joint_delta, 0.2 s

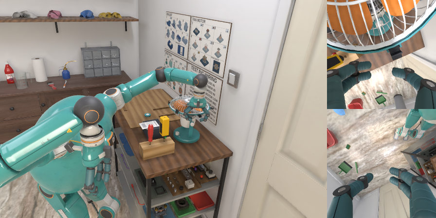R joints 142 103 -82 110 121 -115 -56, 361 -362 331, 1 0 -100, -17 99 -1, 36, tips 0 -27 145, 12 26 147, -12 26 146. L joints 119 82 -80 90 -73 98 47, 523 331 206, -1 0 -100, 98 20 -1, 40, tips 0 29 129, 12 -28 131, -12 -28 130. Torso joints 414. Base. Camera 675 -779 821, -26 86 -44, 95 31 3

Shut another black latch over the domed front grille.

Rt500500500i500500499m500500500 L483473492429481486514501t500500501i500500500m500500500 B500500500
